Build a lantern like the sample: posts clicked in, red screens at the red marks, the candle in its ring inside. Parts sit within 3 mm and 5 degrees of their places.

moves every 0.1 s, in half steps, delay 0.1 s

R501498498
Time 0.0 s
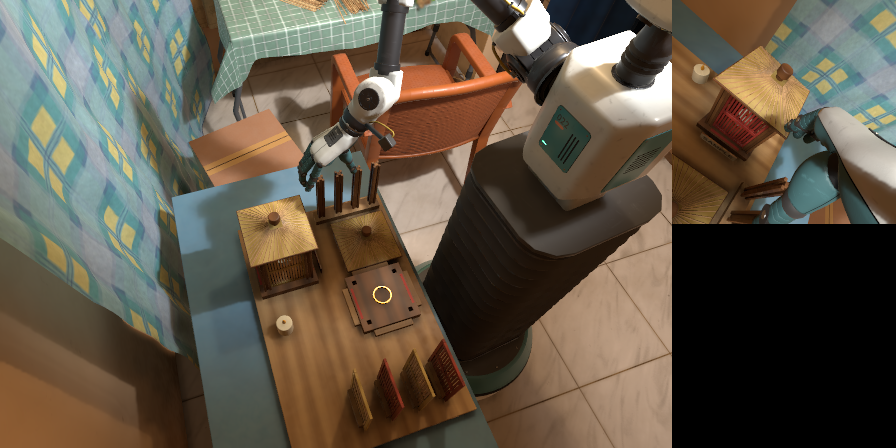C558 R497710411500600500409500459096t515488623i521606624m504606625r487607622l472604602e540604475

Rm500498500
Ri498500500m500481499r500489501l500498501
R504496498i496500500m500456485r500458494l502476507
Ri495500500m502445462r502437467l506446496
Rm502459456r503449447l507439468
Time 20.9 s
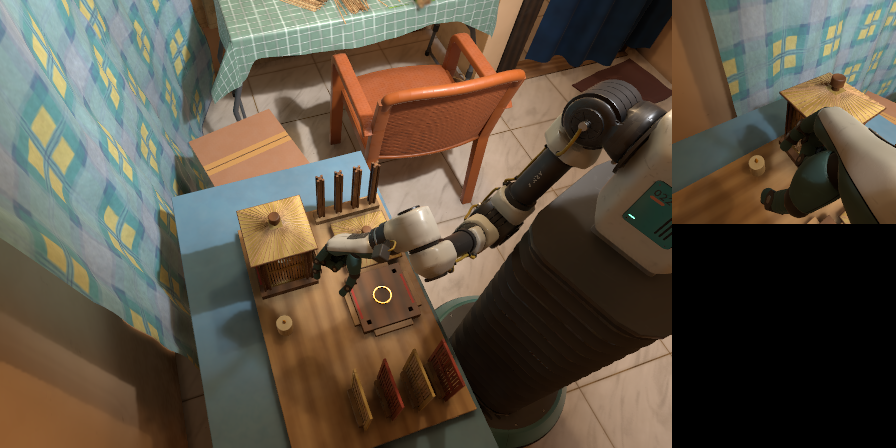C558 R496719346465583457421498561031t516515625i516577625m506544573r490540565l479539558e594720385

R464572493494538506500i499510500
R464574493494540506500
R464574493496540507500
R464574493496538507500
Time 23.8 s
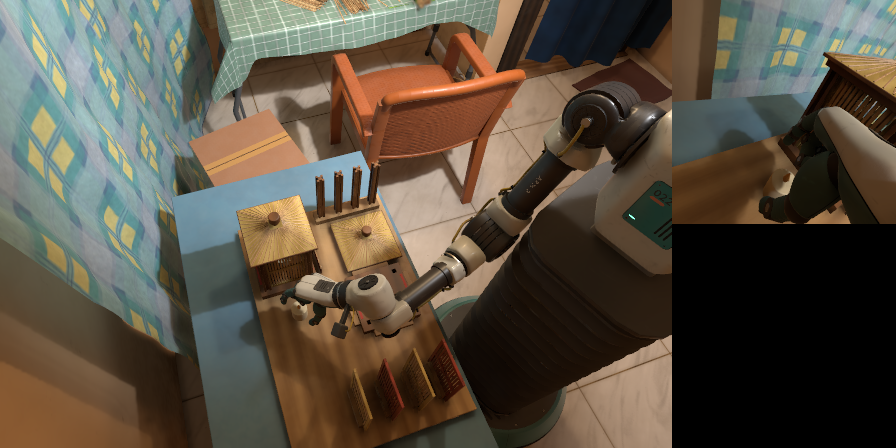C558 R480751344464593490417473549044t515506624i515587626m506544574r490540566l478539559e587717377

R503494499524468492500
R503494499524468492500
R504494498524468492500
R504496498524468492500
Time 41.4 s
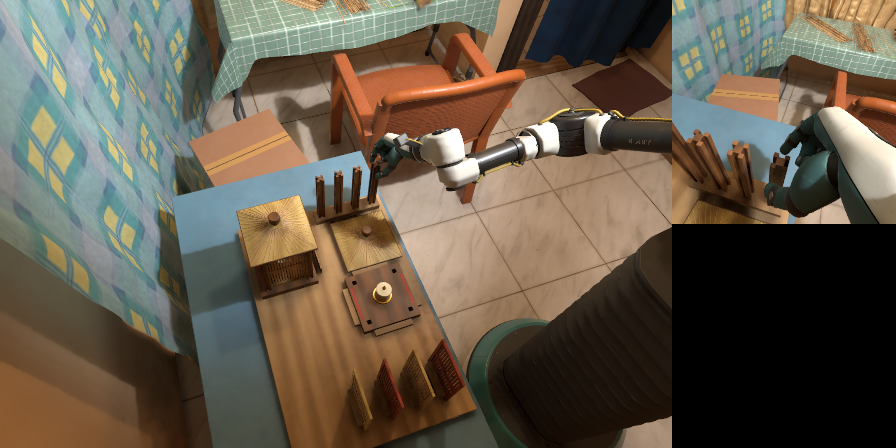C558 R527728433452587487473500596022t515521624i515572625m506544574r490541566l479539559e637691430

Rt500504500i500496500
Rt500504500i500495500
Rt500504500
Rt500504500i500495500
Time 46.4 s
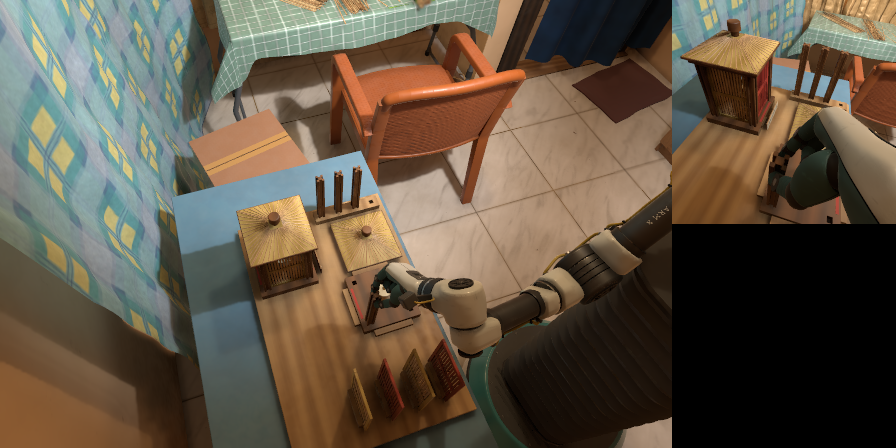C558 R523726343452587488472498596004t515533624i516558625m507545562r490542556l478542550e628705348

R499506504497498498500
R499514504498494499500
R502520501500490500500
R503530499500488500500
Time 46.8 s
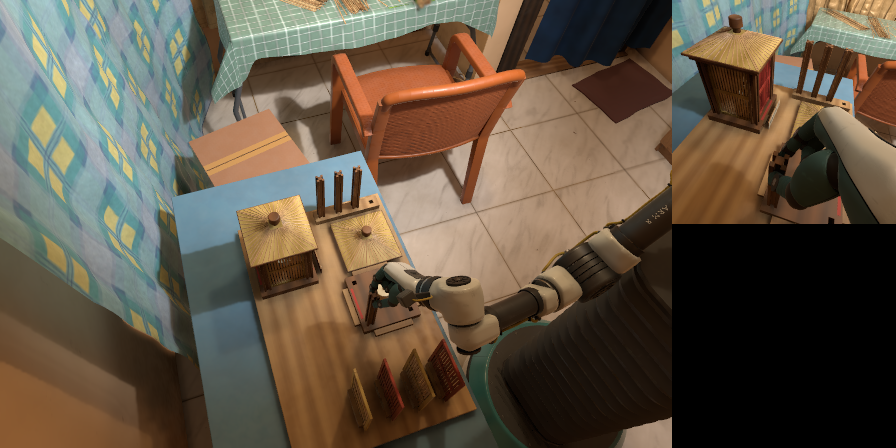C558 R522728343452587485469499595004t517533624i516558624m507545562r490542556l478542550e628706349

R503538499499490497500
R501536498
hold
hold
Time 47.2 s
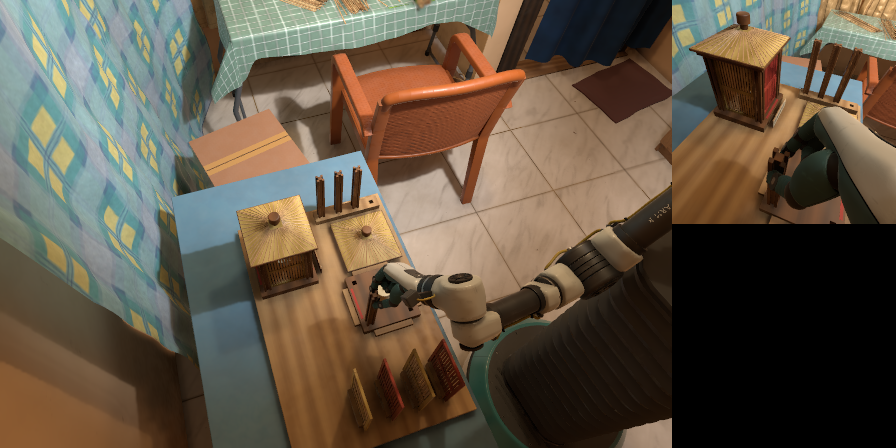C558 R523730343452586483465499594003t518533623i516557624m507545562r490542556l478542550e629707351

R502516497501504496500
R502506497501508496500
R499498497501512496500
R501490498499512497500
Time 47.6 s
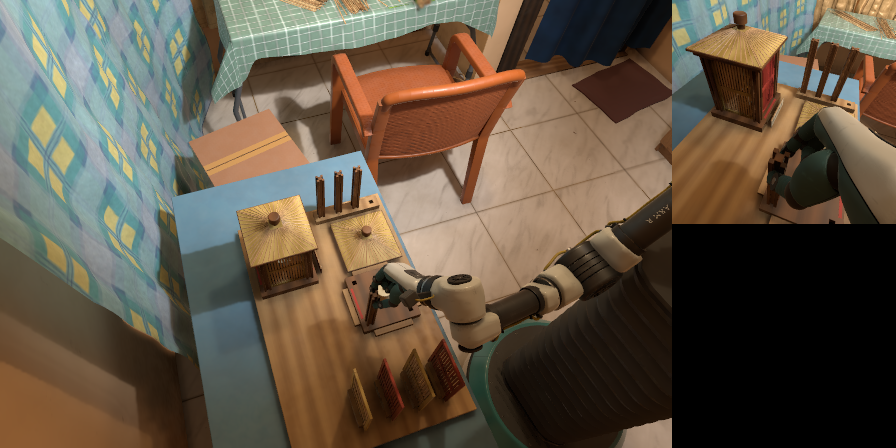C558 R523729343453587485469500595003t517533623i516557624m507545562r490542556l478542550e628706349

R501490498500508500500
R503490499
hold
hold
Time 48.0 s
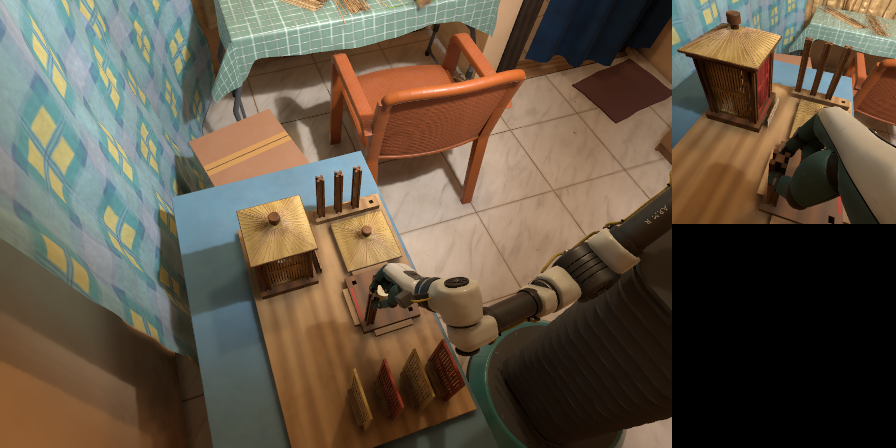C558 R523729343453587486472500596003t516533623i516558624m507545562r490542556l478542550e628706349

hold
R502492497
R502490497
hold
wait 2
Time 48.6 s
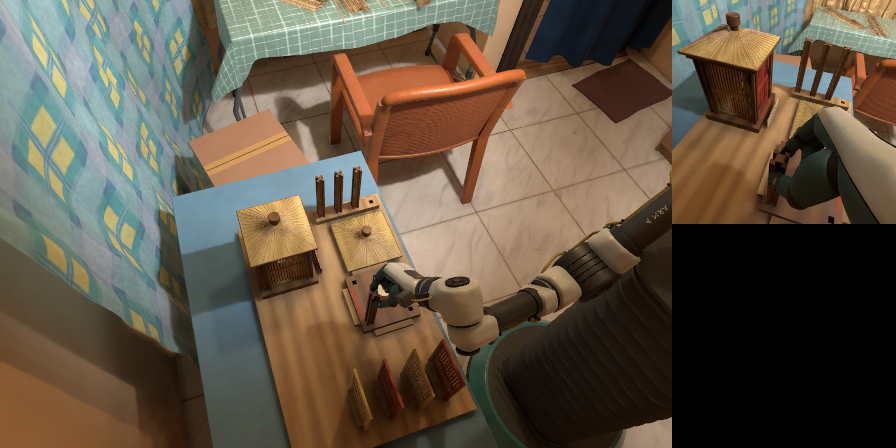C558 R523728343453587486472500596003t516533623i516558624m507545562r490542556l478542550e627705349

R505500496t505529487i506472485m500500501
R504506493502502501500t506537481i508465479
R504512493t506538480i508464478
R502512497502500501500
R504520498501496498500
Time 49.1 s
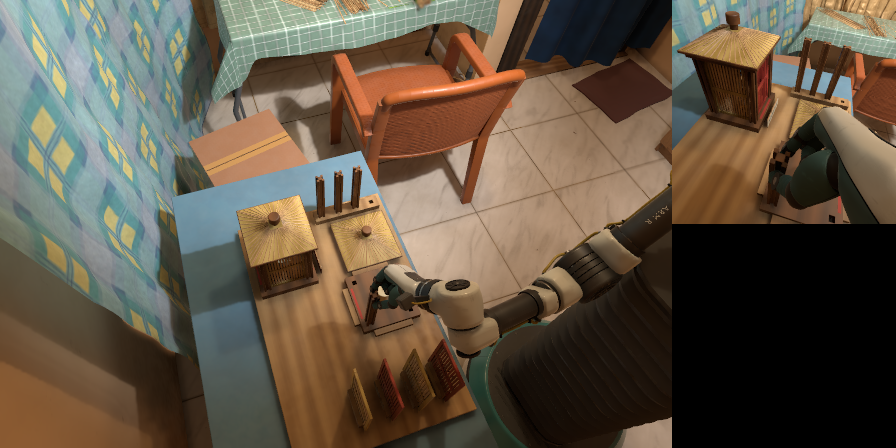C558 R523729343452587487473499596002t516535623i516558624m507545563r490542556l478542550e628705348

R504528498499494497500i508463477
R504536498499492497500
R502542497t504537480
R502542497
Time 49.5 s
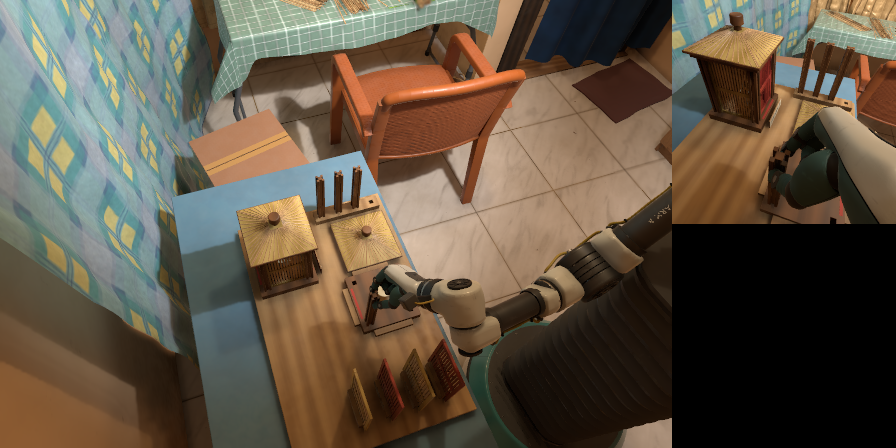C558 R523730343451586485469498595001t518535623i517557624m507545563r490542556l478542550e629706349

R502542497
hold
hold
R502528497
R502514497500502493500
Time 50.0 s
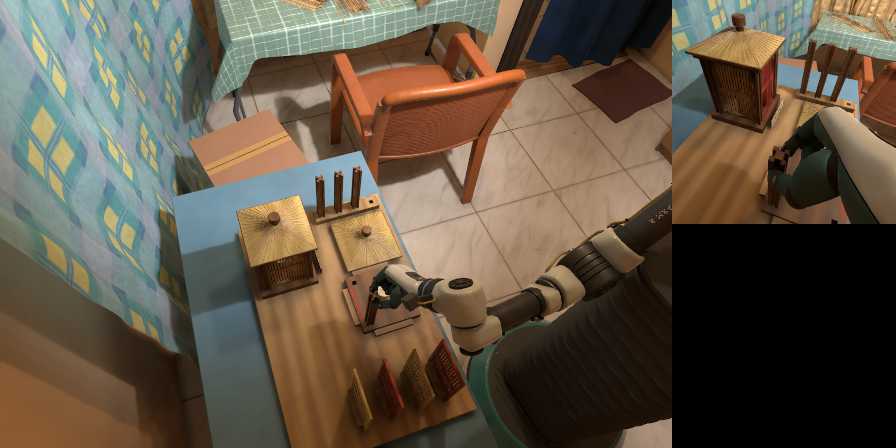C558 R523730343450585485468498595001t518535623i517557624m507545563r490542556l478542550e629707349

R501502498500504493500
R501490498501506496500
R502490497
R502490497
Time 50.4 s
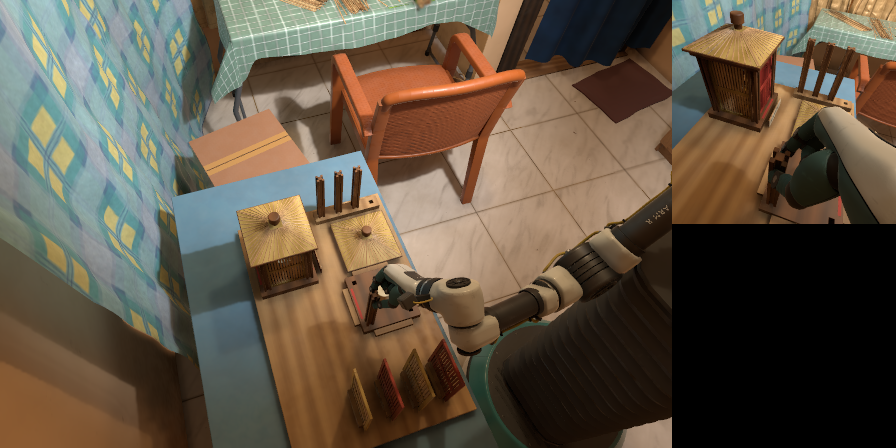C558 R523729343453587486471499596001t516535623i516557624m507545563r490542556l478542550e628706348

hold
hold
R503494499t502520492i504480491
R503496499t501500500i500499500
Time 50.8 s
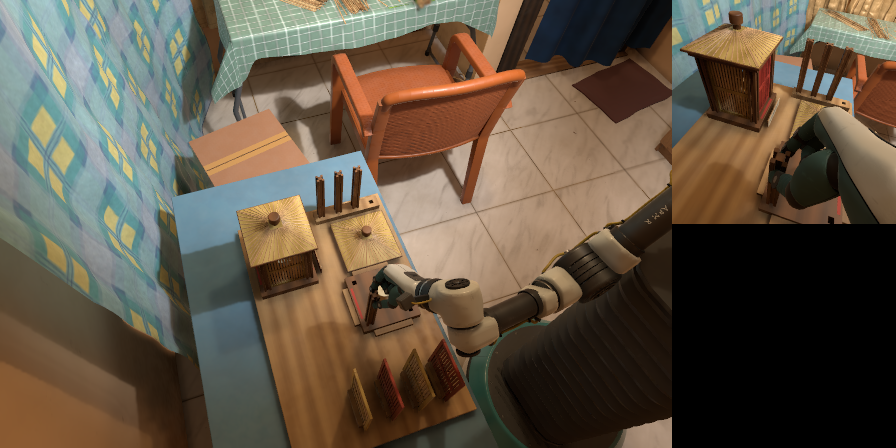C558 R523729343453587487471499596001t516535623i516557624m507545563r490542556l478542550e628706348

Rt500498500i500502500
Rt500497500i500503500
Rt500490500i500510500m500500502r500499502l500499501
Rt500487500i500514500m500498506r500499504l501498505
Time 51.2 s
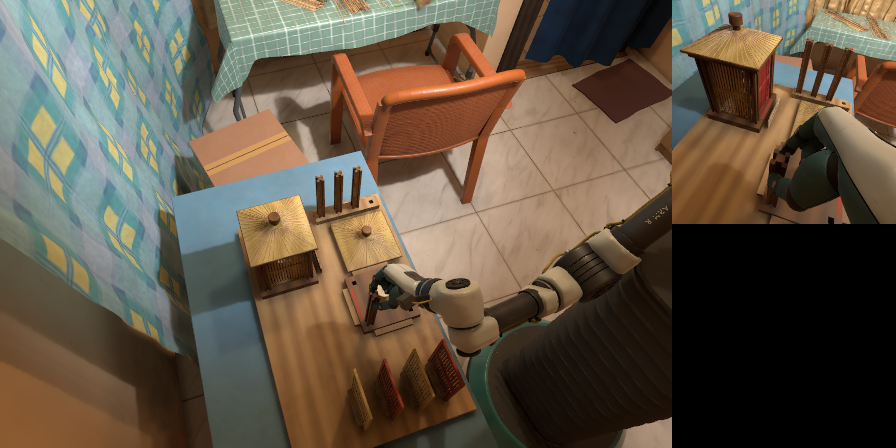C558 R523729343453587487471499596008t516531624i516562625m507545563r490542556l478542551e628706348

R503486499t500490500m500499504l500498504
R503472499t499496500i499505500m499500506r500499506l501498506
R503452499t499500501m499500506
R504440505r500499505l501499504
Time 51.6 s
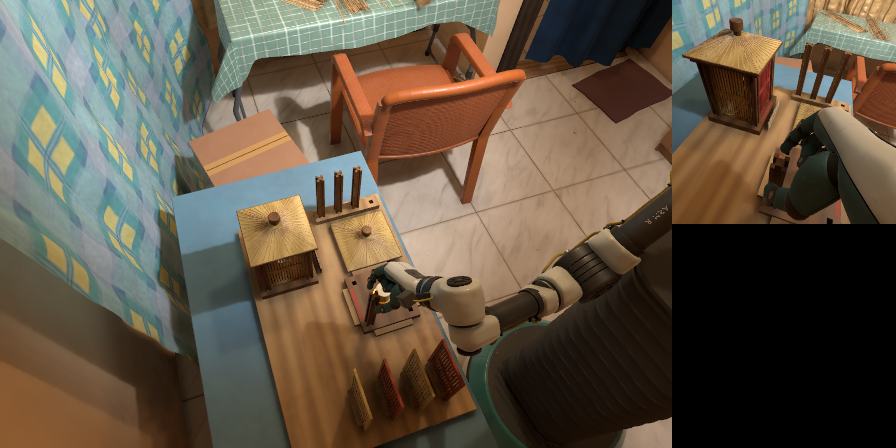C558 R523724343453587487471499596024t515520624i515574625m506544571r490541563l479539557e627705348

R500434533m500500502r500500502
R499442567m500500501r500500502
R497458596m500500501
R496472608
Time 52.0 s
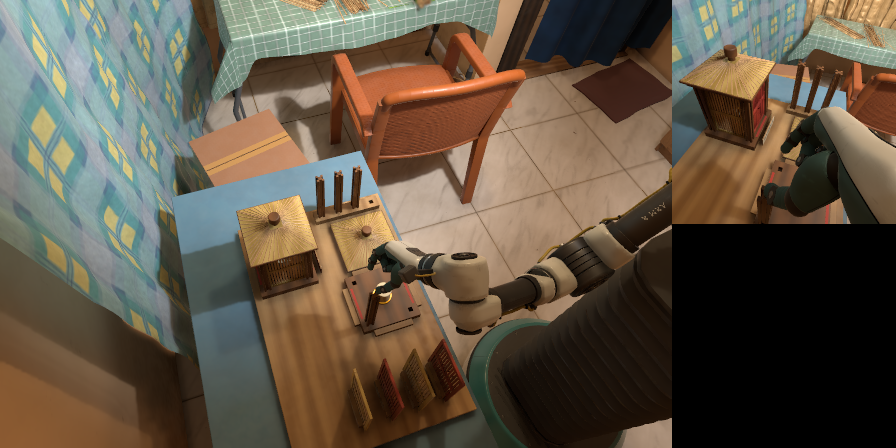C558 R522714352453587487471499596024t515520625i515574625m506544573r490540566l479539559e624704351

R493480613500502500500
R494486611
R495490609
R496494612500500500500
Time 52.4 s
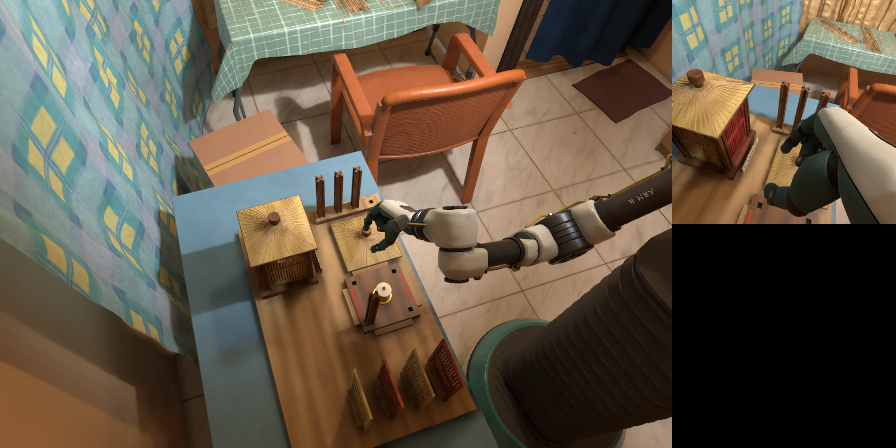C558 R520712374453587487472499596023t515520625i515574625m506543574r490540566l479539559e621706369

R496494612
R495496614
R494498611499502502500
R494500611
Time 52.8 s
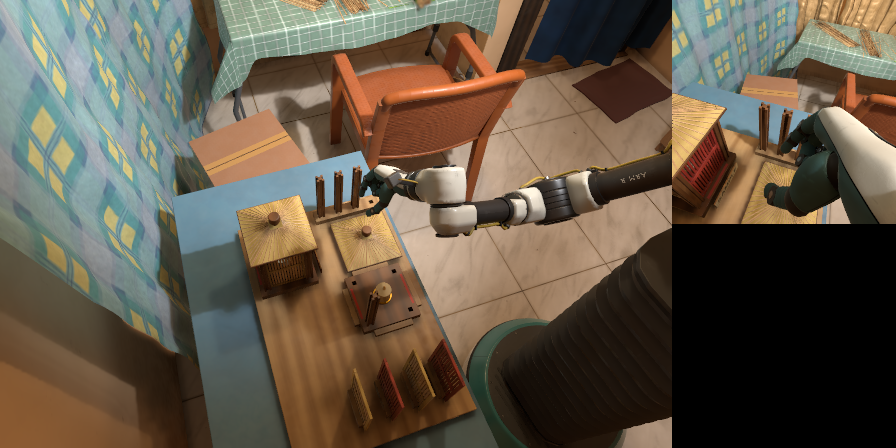C558 R518712400452587486472500596023t515520625i515574625m506543574r490540566l479539559e621702396

R496504612
R495510609
R498518599
R497526582
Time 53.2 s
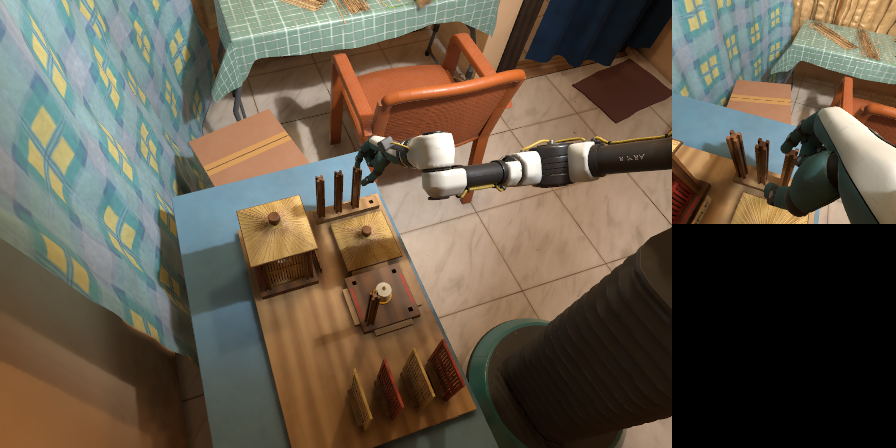C558 R516714420452587486472500596023t515520625i515574625m506543574r490540566l479539559e623697410

R499526552
R501524524
R501514506
hold
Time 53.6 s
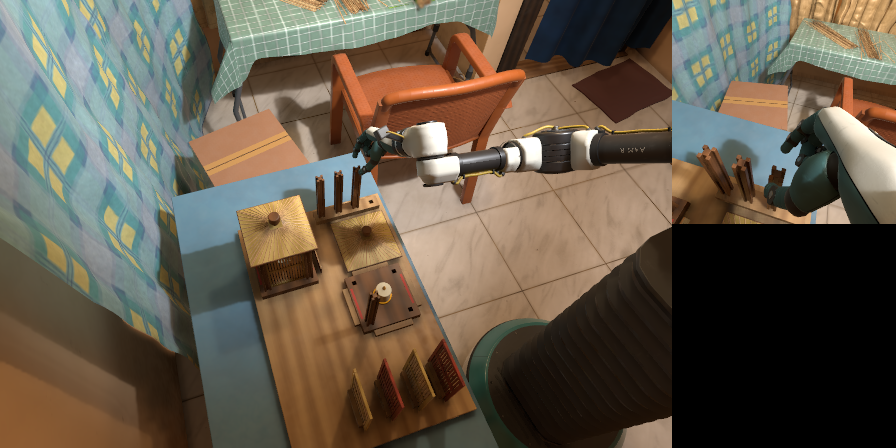C558 R515719429452587486472500596023t515520625i515574625m506543574r490540566l479539559e625694418

hold
hold
R501512498t500506500i500496501
R501528498
R501538498i500495500
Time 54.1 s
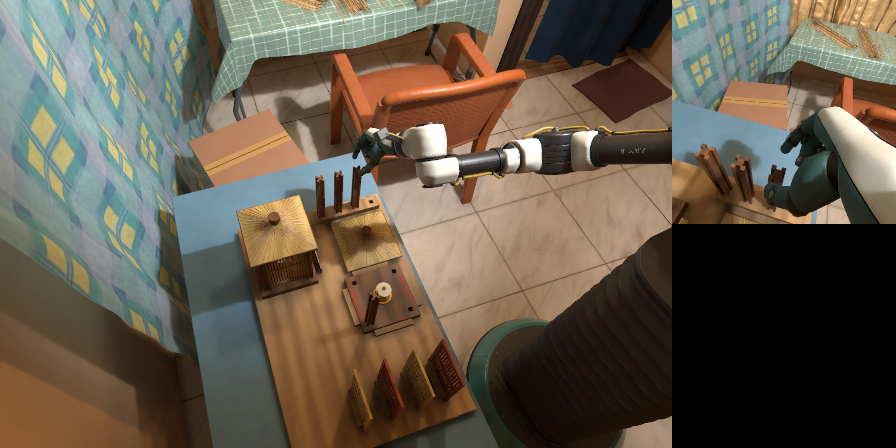C558 R515721429452587486472500596022t515521625i515574625m506543574r490540566l479539559e625694417

R501534498t500505500i500493500
R501522498t500505500i500493500
Rt500505500i500494500
R503496499t500505500i501493500
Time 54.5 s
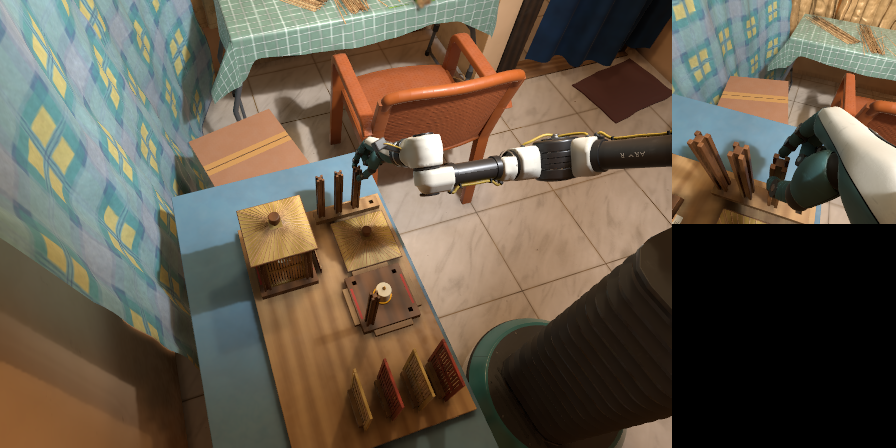C558 R515728429452587486472500596010t515529625i515566626m506543574r490540566l479539559e626697414

Rt500505500i501493500
Rt500505500i501493500
Rt501509497i501491497m500500499r500500499
Rt502518493i503483493m500500497r500500497l500501498
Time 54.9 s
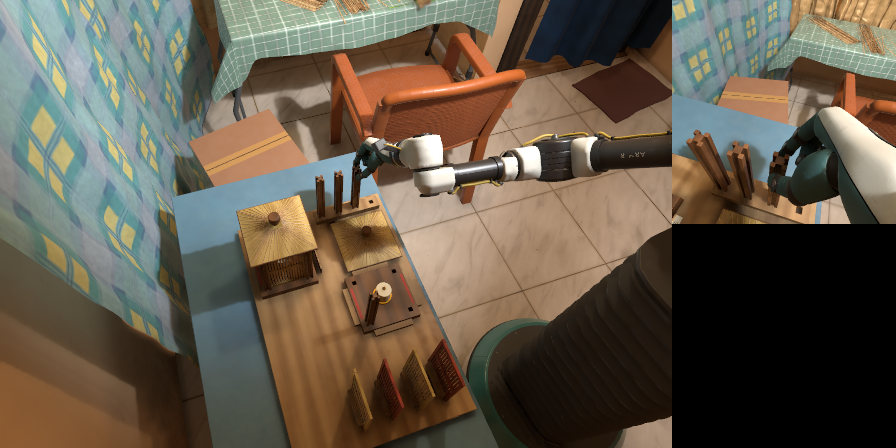C558 R515728429452587486472500596006t515532625i516561627m506544574r490540566l479539559e626697415

Rt503526489i504476488l501500497
Rm500500497r500500497l501500497
Rt501516494i501484493m500500497r500500497l501500497
Rt501511497i498488496m500500497
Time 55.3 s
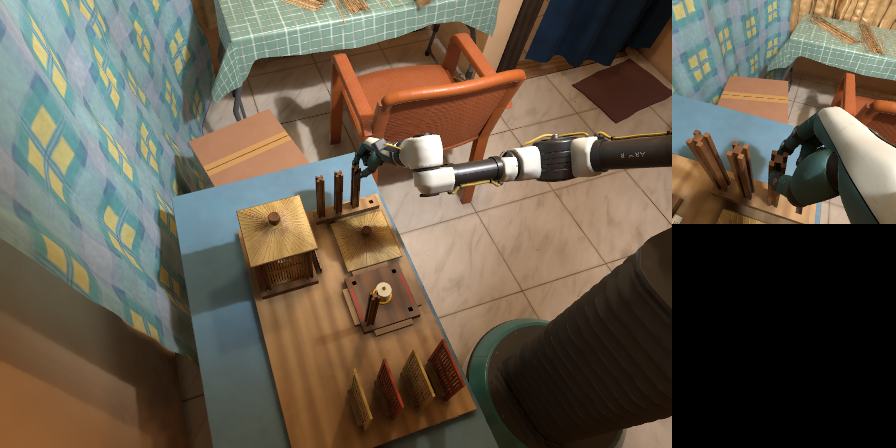C558 R515728429452587486472500596002t516535624i519560625m506544571r491540563l479539556e626697415

R503494499m500500497r500500497l500500498
R503484499i501488496m500500497r499500497l500500498
R504468498t502512496m500500497l500500498
R504438493500498500500m500500497r500501497l500501498
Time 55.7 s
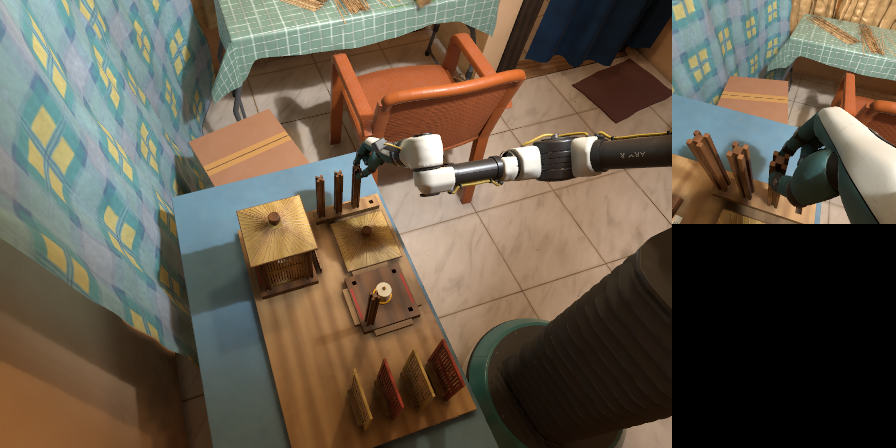C558 R515727429452587486472500596004t515533624i516560625m506544567r490540560l479539554e626696415

R507416486500492500500
R515410467500480500500m500501498l500501499
R523422446500468500500
R529442433500462500500m500501498r499501499l500501499
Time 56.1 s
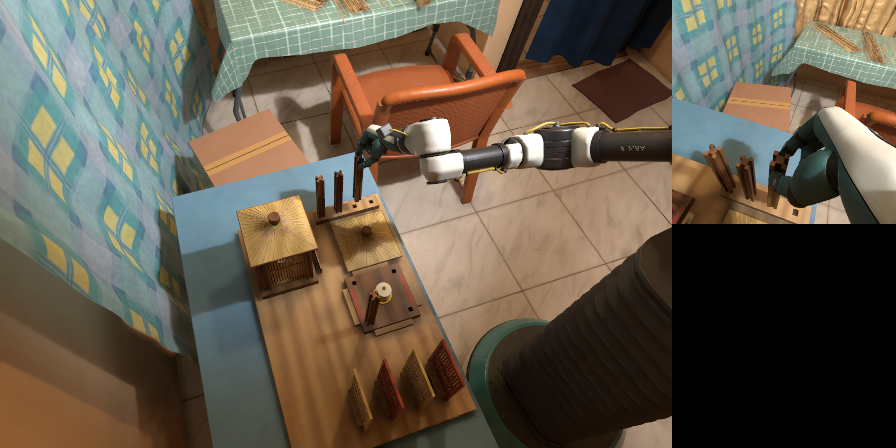C558 R517712425453587482464500593004t515533624i516560625m506545564r491541557l479540552e627690424

R529464430500458500500t502515495i502486495
R529484430500458500500t503518494i503483494r499502499l500501499
R528494428500458500500t503521492i504480492l500501500
R528500428500458500500t503523491i504478491
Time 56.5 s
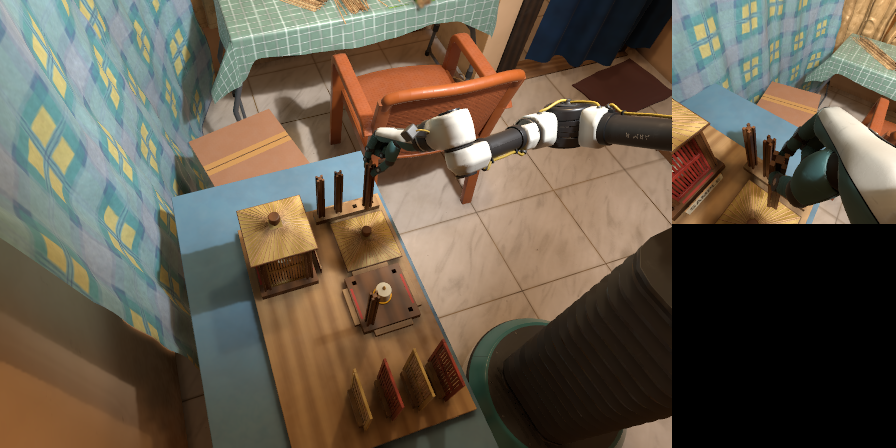C558 R523706411460587471440499580004t515534624i516560625m506545562r490542556l478541551e633683434

R527504429500458500500t503525490i504475489
R527504429500458500500t503526489i503474488
R527504429498458499500i505474488
R525504428498458499500
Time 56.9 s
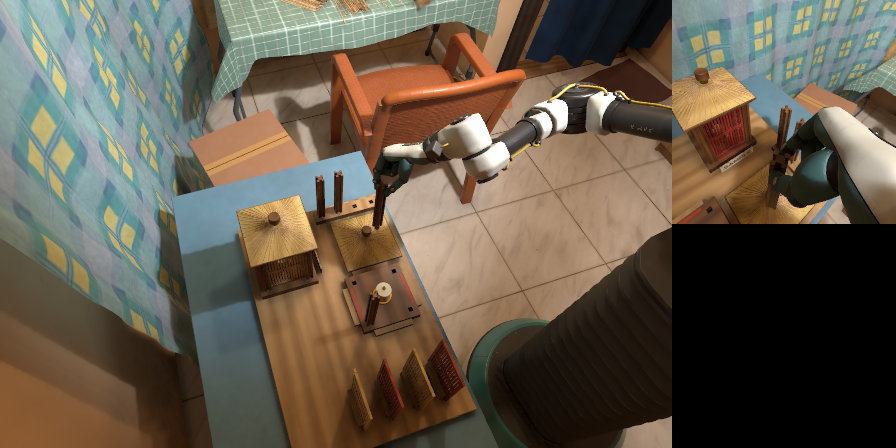C558 R529707397470587460420499559003t515535624i517560625m506545562r490543556l478542551e636678439

R524504430500458500500
R525504428499458502500t503522491i504477490
R525504428499458502500t503514495i503485494
R527506429500460500500t502510497i501488496
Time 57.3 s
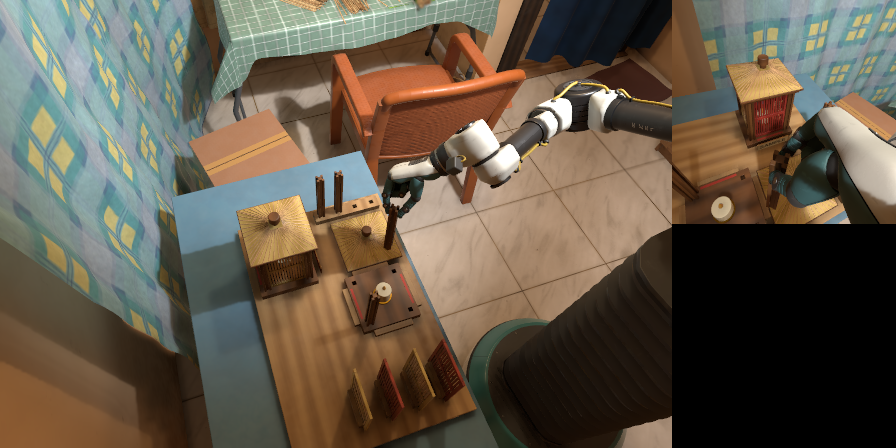C558 R534708385481587454407499537003t515535624i517560625m506545562r490543556l478542551e636679439

R527506427500460500500
R527506427500458500500t503512497
R525508428500458500500i501489496
R525514428502458501500t502514496i501487496
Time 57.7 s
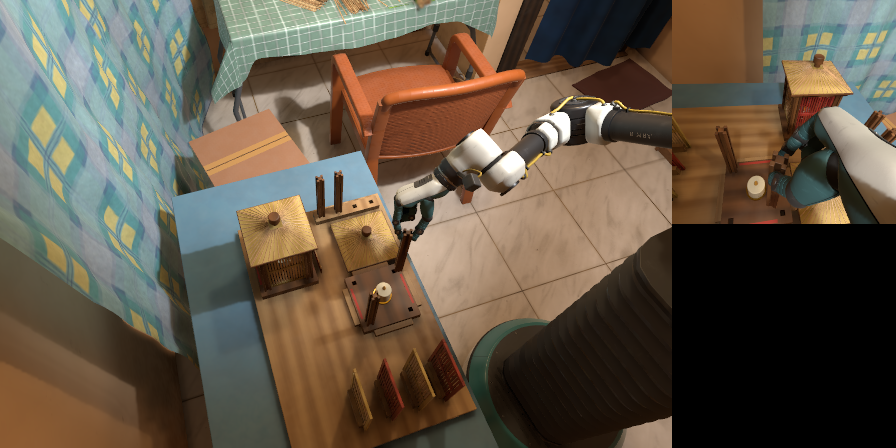C558 R540710371494586450400499509004t516533624i516560625m506545562r490543556l478542551e636687433

R525520428502460501500t501512496i501489496
R524532434500462500500
R521542442500468500500i502488496
R514542464500480500500
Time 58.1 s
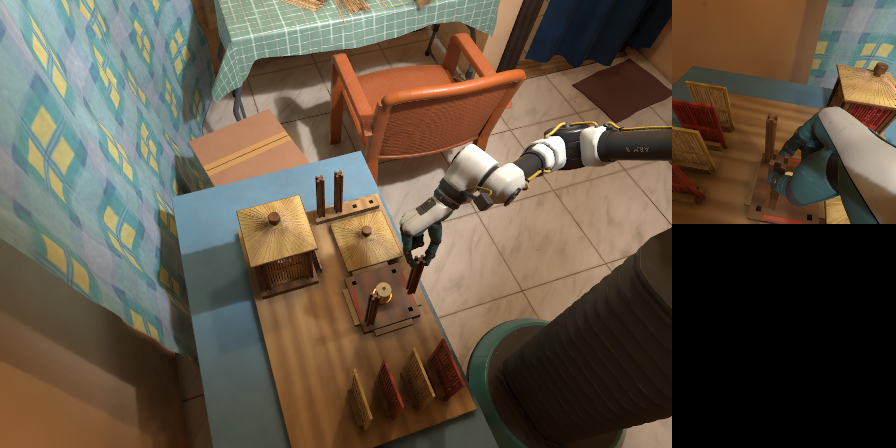C558 R546716356509587451402499479004t516534624i516560625m506545562r490543556l478542551e635700419

R507534483
R502518497500498500500
hold
hold
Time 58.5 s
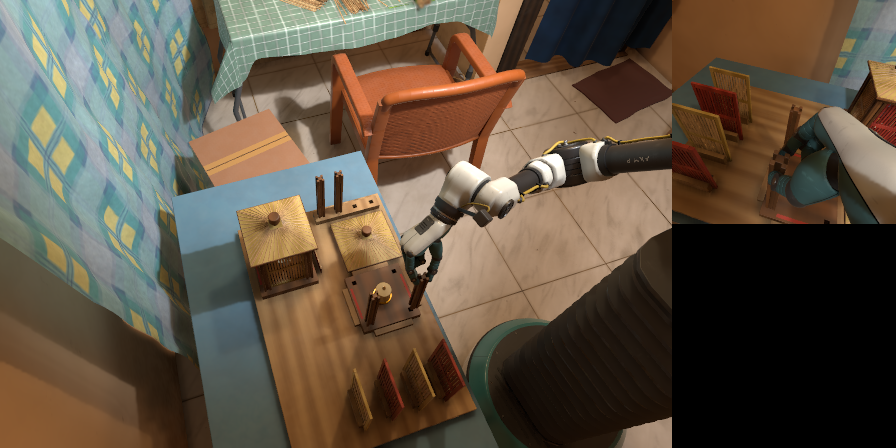C558 R547722352513587452404499473004t516534624i516560625m506545562r490543556l478542551e636703416

hold
Rl501498503
hold
hold
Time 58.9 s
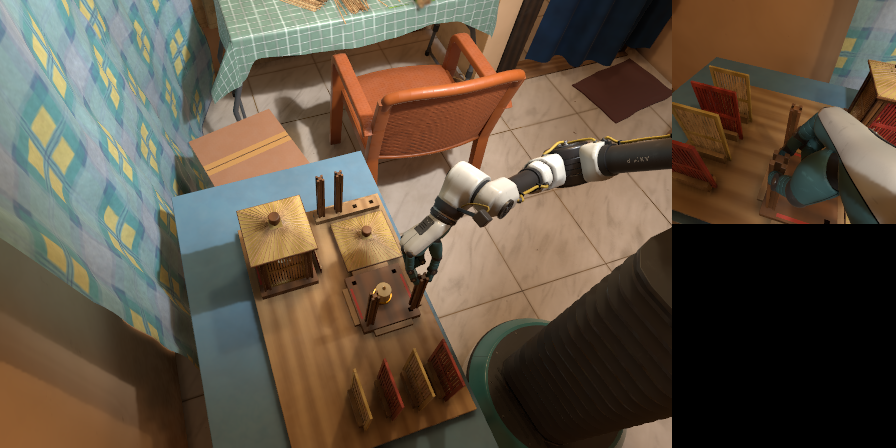C558 R548722352513587452404499473004t516534624i516560625m506545562r490543556l478541551e636703416

Rl502498502
hold
Rl502498502
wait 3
R501500498501498503500
R503502499499494504500
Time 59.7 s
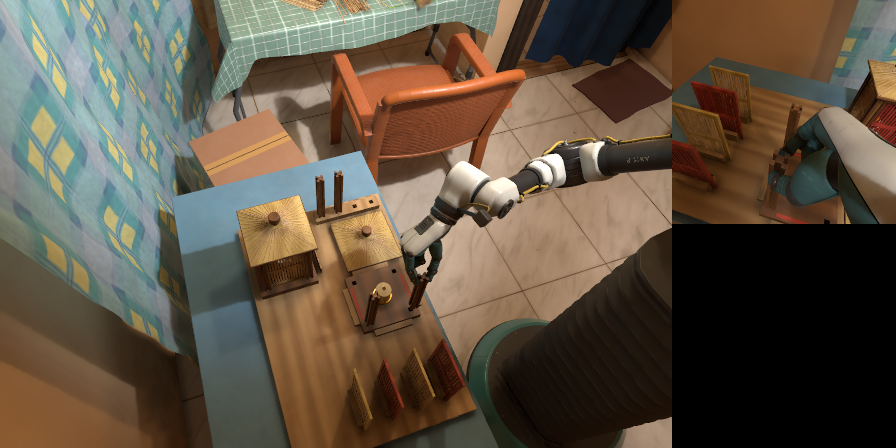C558 R547722352512587452404498472004t516534624i516560625m506545562r490543556l480538555e636703416

R504506498499492504500
R504504498498494503500
R504502498
hold
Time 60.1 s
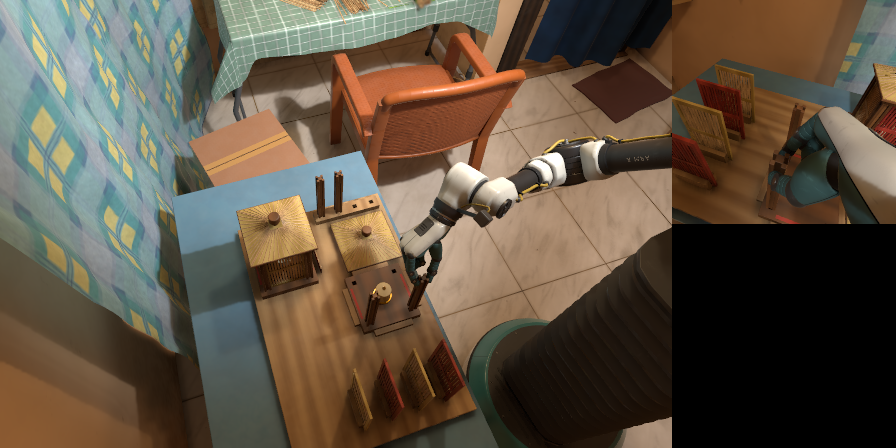C558 R548723352512586451405496468004t516534624i516560625m506545562r490543556l480538555e636702417

hold
R501498498
hold
R501500498
R500504500
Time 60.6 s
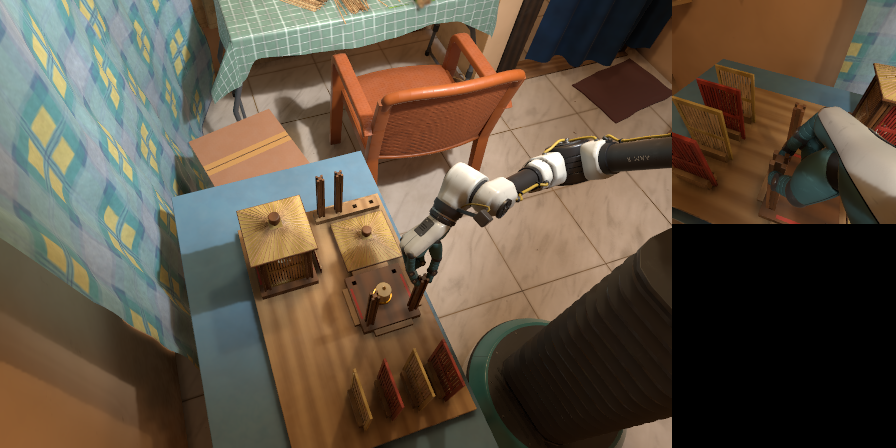C558 R548724352512586451405496468004t516534624i516560625m506545562r490543556l480538555e637702417

R500508500
R502510501
R503508499
hold
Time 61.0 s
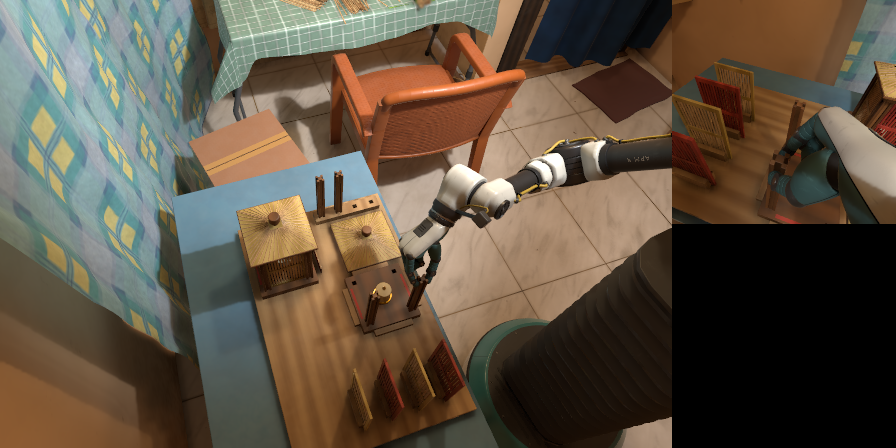C558 R548725353512586451405496468004t516534624i516560625m506545562r490543556l480538555e637703417

hold
hold
R501502496502498501500
R501506496
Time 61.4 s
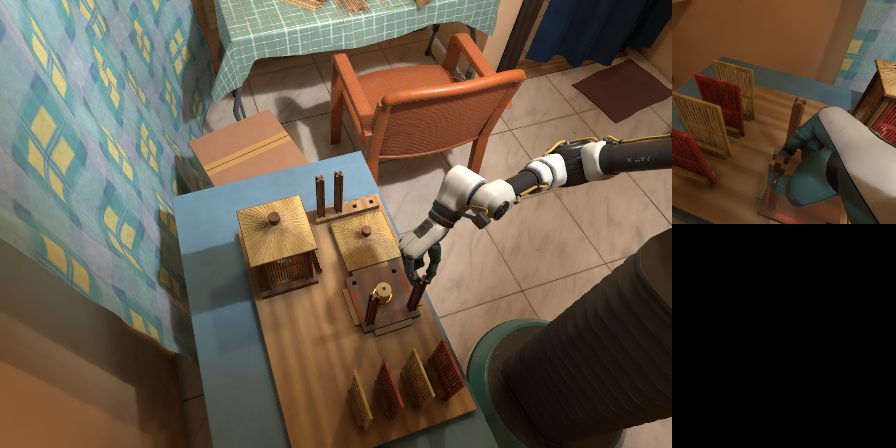C558 R548727353512587451405496468004t516534624i516560625m506545562r490543556l480538555e637703416

R502514497502496501500
R501522498500494500500
R502530501500492500500
R502536501501494498500
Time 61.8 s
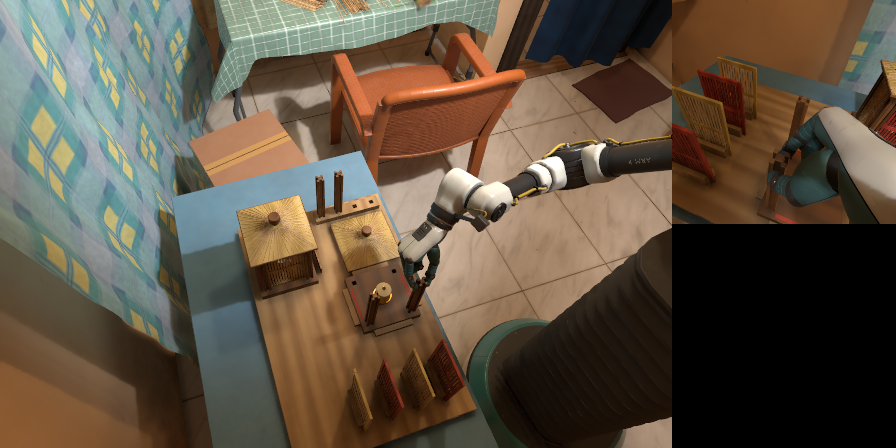C558 R548729352513587452406495465004t518534624i516560625m506545562r490543556l480538555e637704415

R501530498
hold
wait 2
R502506497501502498500
R502500497501506498500
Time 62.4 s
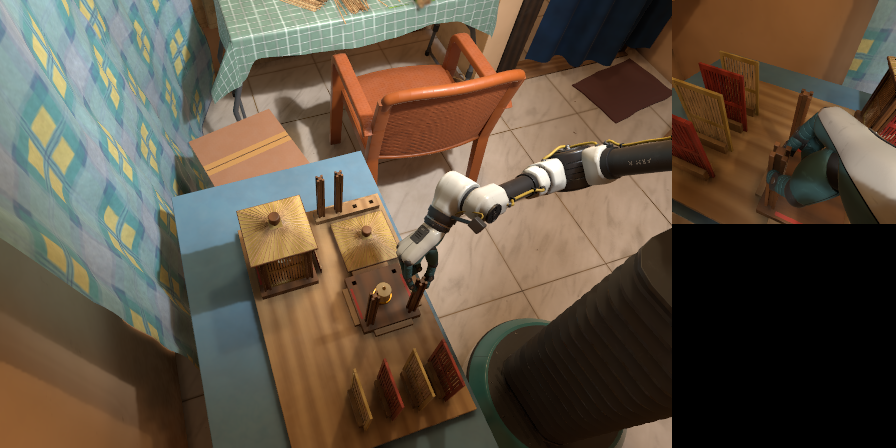C558 R548732353514587452407494463004t518534624i516560625m506545562r490543556l480538555e637704414

R502494497501508498500
R502490497501508498500
hold
hold
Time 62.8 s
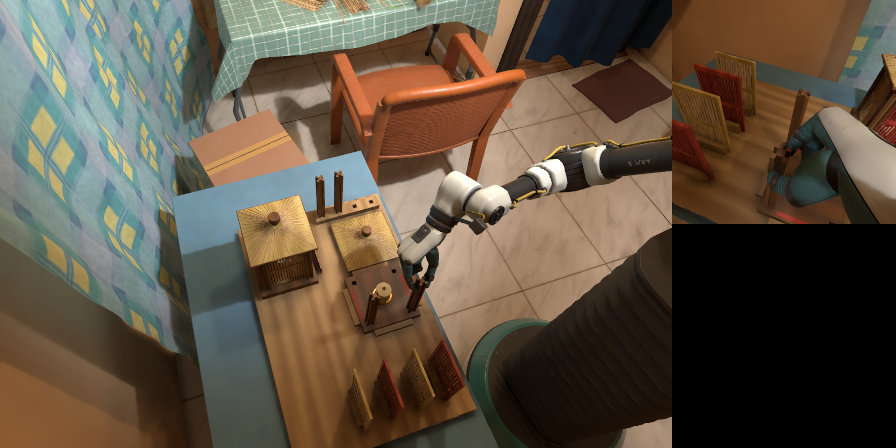C558 R548731353513587452406496467004t517534624i516560625m506545562r490543556l480538555e638705414

hold
R503496499t501509497i502491497l500499501
R501498498t500503499i500497499
Rt500499500i500501500l500501500
Rt500497500i499503500l500501499
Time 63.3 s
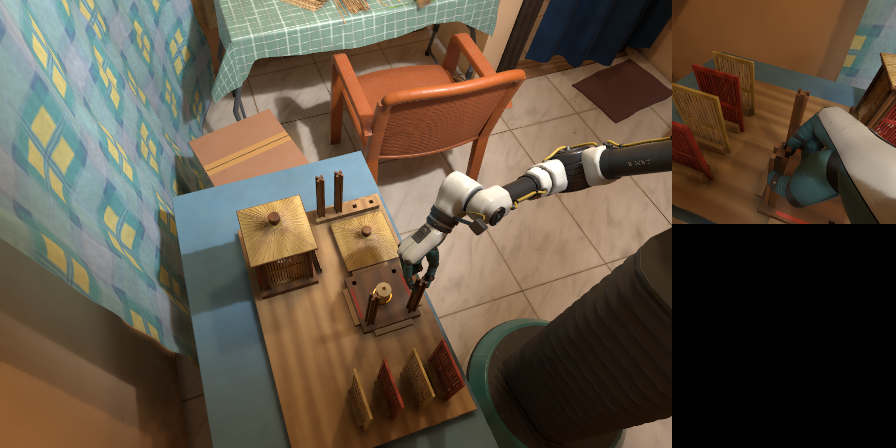C558 R548731352512587452405496468006t516532624i515561625m506545562r490543556l479537556e638705414

Rt500496500i500505500
R501496498t500488500i500512500m500499505r500498503l500500502
R503484499t499489500i500510500m500499504r500499503l501500502
R503468499t499493500m500499508r500498507
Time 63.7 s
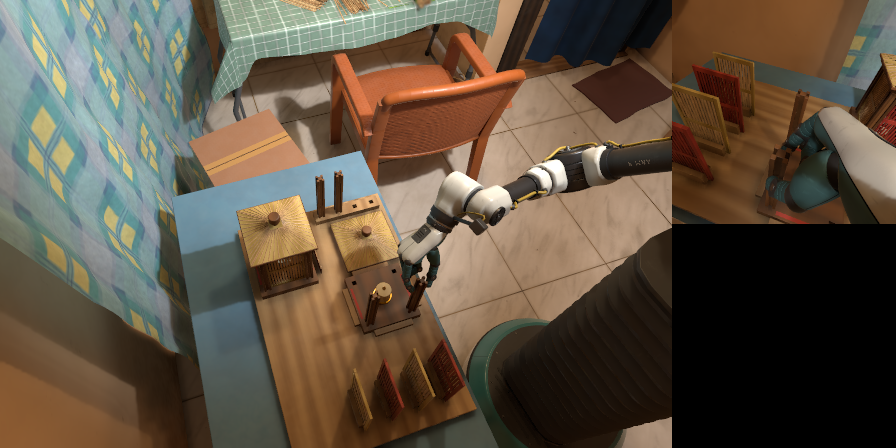C558 R548731352512587452405496468017t516525624i515570625m506544565r490542557l479538556e638705414

R503446499m500499507r500500504l501501501
R499434502500502500500m500500506r500500503l500501501
R489438521500514500500m500500504r500500502
R477454542500528500500l500501501
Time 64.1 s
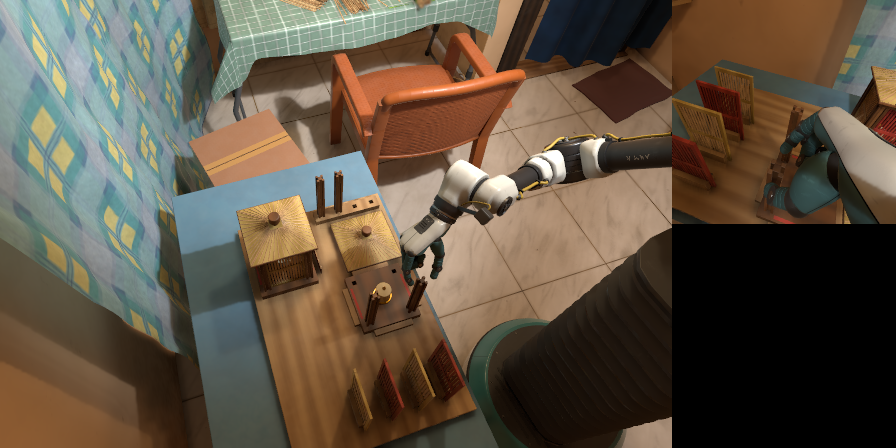C558 R547720353511587452405495469023t516520624i515574625m506543573r490542562l479538558e636701418

R471468560498538499500r500500502
R467478565498542499500r500500502l500501501
R465486565498544499500
R466490564500542500500r500499501
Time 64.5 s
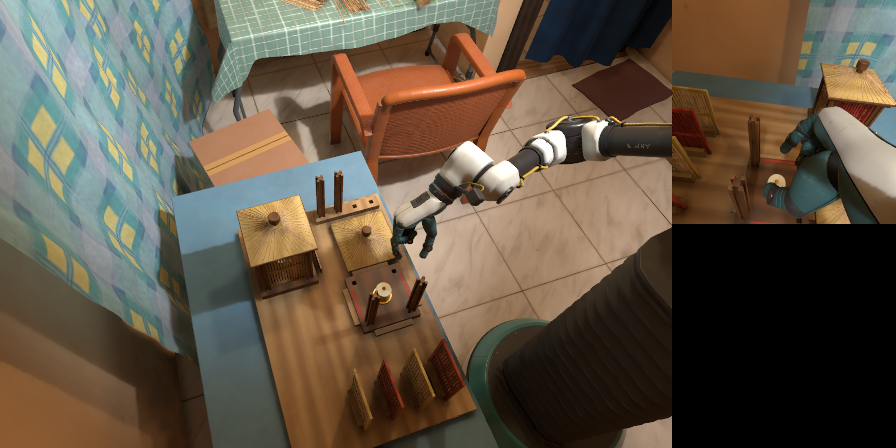C558 R540715365499586450400496495023t515520624i515574625m506543574r490541565l478539559e636694426

R465492565500542500500r500499501
R466494564501542498500
R464494562501544498500
R463492564500544500500
